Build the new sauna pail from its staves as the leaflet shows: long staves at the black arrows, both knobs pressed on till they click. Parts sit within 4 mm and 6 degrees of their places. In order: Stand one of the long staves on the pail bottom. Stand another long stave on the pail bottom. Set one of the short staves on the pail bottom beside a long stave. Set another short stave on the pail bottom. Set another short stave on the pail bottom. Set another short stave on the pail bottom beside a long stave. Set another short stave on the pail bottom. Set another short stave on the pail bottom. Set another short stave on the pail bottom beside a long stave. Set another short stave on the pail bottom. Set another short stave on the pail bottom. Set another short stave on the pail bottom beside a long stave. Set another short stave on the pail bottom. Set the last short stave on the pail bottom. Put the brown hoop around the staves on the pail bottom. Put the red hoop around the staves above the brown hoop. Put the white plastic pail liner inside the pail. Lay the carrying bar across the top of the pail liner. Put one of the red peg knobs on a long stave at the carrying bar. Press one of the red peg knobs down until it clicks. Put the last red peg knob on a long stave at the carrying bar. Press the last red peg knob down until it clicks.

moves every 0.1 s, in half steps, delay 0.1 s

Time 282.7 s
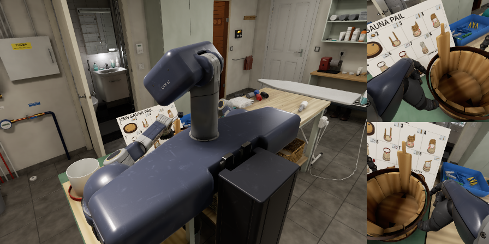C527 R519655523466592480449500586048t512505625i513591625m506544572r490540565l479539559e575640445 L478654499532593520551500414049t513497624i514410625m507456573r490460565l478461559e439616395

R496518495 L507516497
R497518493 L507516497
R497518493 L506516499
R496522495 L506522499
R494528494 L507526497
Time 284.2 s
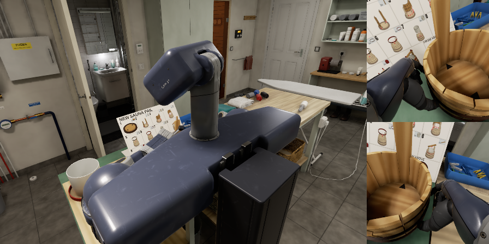C527 R519673523466592480449500586048t512505625i513591625m506544572r490540565l479539559e572647440 L478673499533592520551500414049t513497624i514410625m507456573r490460565l478461559e442623394

R512496503t503499500i502500500 L489492488t502500500i501500500
R522486509t502496500i501503500m500500501r500500501l500500501 L479486484t501503500i501497500m500500501r500500501l500500501
R527472513t500499500i500499500m500500502 L469478478t500499500i501500500
R521454508t500501500m500500501l500500501e514472519 L459472472i500501500
R512434503t500502500m500500501l500500501e517468522 L446468466
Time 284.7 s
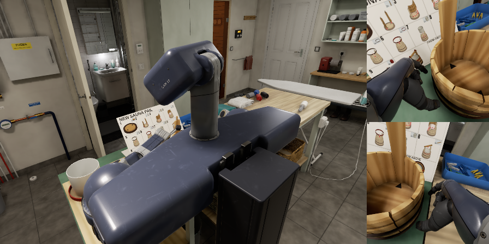C527 R523672525466592479449500586050t515503625i515593625m506544573r490540565l479539559e573644441 L475672497533592520551500414051t515498624i515409625m507456573r490460565l479461559e436624391

R506412499t500501500l500499500e514464526 L429468459
R501396498t500499500l500500501e511456531 L414470453
R499390497t501500500i500498500l500500499e507448533 L406474450
R499390497t500501500m500500499r500500499e506444532 L406476450
R499390497t500501500e505440534 L406478450
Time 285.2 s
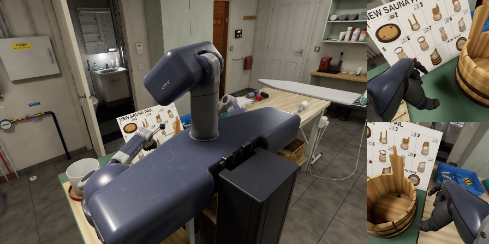C527 R525647526466592480449500586048t515504625i515589625m506544574r490540566l478539560e577633448 L453663486533592520551501414048t515496624i515410625m507456574r490460566l478461560e418626380

R497394493i500501500m500500501r500500501l500500501e501442532 L406480450
R474416477m500500501e496462521 L406478450
R449448461e490486512 L406478450500498500500
R429484448e486512503 L406480450
R418510439l501500500e482530495 L406478450
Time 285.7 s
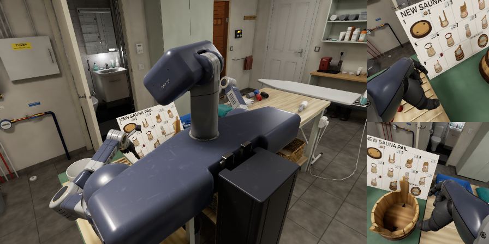C527 R521624524466592480449500586047t515505625i515589625m506544574r490540566l478539560e577622454 L429658474533592520551501414048t515496624i515410625m507456574r490460566l478461560e404627364

R414522434e478536493 L405476452
R416522435e476532497 L405478452
R416522435e472528499 L406480450499500497500
R414522434e468524501 L406478450
R413522435500498500500e466520502 L406478450
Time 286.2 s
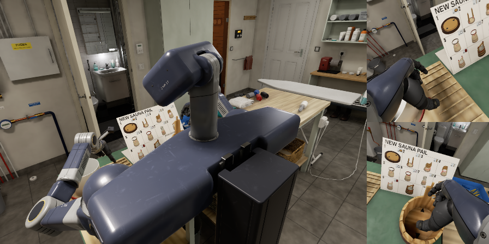C527 R496628506466592480449500586047t515505625i515589625m506544574r490540566l479539560e572631453 L400652460534592520552500414048t515496624i515410625m507456574r490460566l478461560e397626350

R414522438e461516506 L406480450
R413522440e457514508 L406480450
R412524442e453510511 L408478451
R408522447e448506512 L408478451
R409522449e440502512 L408482451500498500500
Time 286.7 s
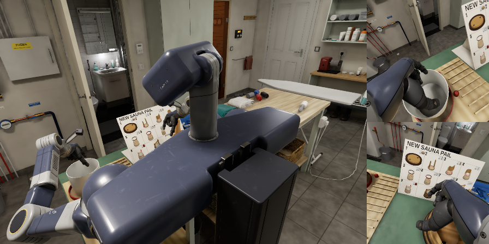C527 R474634491466592479448500586047t515505625i515589625m506544574r490540566l479539560e561635455 L376646448534592520552500414048t515496624i515410625m507456574r490460566l478461560e393622342

R407522453e438498513 L411496453
R405522456e431496511 L418514458
R404522461e428494509 L442546468
R403522462e426490505 L467570481
R403522467502498501500e423488501 L488584493
